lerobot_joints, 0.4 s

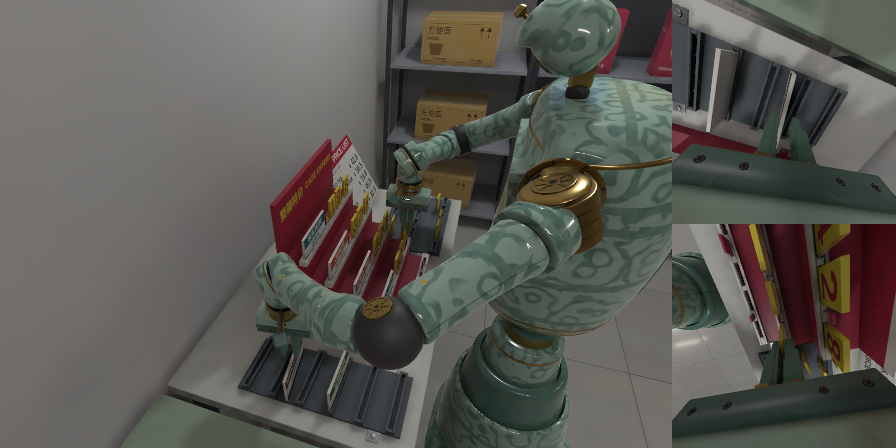R joints 56 29 -71 117 106 -130 -148, 360 -93 142, -1 0 -100, 100 8 -1, 5. L joints 72 56 -87 87 103 -87 -20, 480 364 96, 0 0 -100, 98 21 0, 16. Torso joints 378. Base. Camera 138 834 824, 35 -74 -58, -91 -40 -3
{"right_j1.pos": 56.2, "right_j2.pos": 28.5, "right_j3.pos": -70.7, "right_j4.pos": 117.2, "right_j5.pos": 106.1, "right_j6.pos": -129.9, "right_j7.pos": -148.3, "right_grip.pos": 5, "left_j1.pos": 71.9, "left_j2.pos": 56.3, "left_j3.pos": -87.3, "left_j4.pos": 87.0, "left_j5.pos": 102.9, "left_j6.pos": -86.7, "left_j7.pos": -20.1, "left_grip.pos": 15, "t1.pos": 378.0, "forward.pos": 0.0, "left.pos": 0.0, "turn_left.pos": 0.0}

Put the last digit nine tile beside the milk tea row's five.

{"right_j1.pos": 53.2, "right_j2.pos": 28.2, "right_j3.pos": -70.2, "right_j4.pos": 115.9, "right_j5.pos": 101.9, "right_j6.pos": -128.4, "right_j7.pos": -151.1, "right_grip.pos": 0, "left_j1.pos": 71.9, "left_j2.pos": 56.4, "left_j3.pos": -87.3, "left_j4.pos": 87.1, "left_j5.pos": 102.9, "left_j6.pos": -86.7, "left_j7.pos": -20.1, "left_grip.pos": 15, "t1.pos": 378.0, "forward.pos": 0.0, "left.pos": 0.0, "turn_left.pos": 0.0}
